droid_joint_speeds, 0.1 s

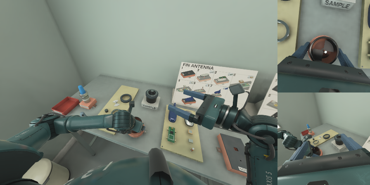R joints 5 22 3 144 -115 69 -17, 390 -103 265, 58 79 -19, 81 -59 1, 110. L joints 46 36 -75 128 -152 89 65, 388 77 42, 46 -13 -88, -28 -96 -1, 90. Torso joints 442. Base. Camera 113 14 519, 75 12 -65, 16 -99 0

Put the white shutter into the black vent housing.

[0.00, 0.00, 0.00, 0.00, 0.00, 0.00, 0.00, 0.00, 0.04, -0.01, 0.04, 0.05, 0.07, 0.07, 0.00, 0.18, 0.001, 0.000, 0.000, 0.00]
